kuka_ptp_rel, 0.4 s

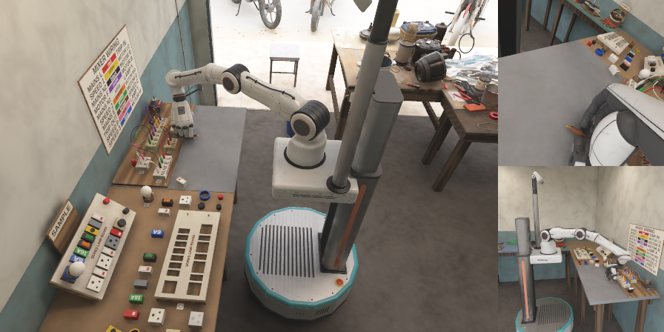R joints 33 76 40 -125 -111 77, 616 -300 4, -6 -9 -99, -23 97 -8, 8, tips 24 46 155, 25 88 157, 9 61 105, -14 57 94, -30 55 85. Torso joints 584. Base. Camera 199 1020 1132, 6 -70 -71, -100 -9 0

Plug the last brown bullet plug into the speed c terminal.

PTP_REL {A1 -0.05, A2 0.78, A3 -0.45, A4 -0.41, A5 0.52, A6 -0.29}
GRIP(7.3)
SET_thumb({thumb_x -0.1, thumb_y 1.6, thumb_z 0.5})
SET_index({index_x -0.4, index_y -1.0, index_z -0.7})
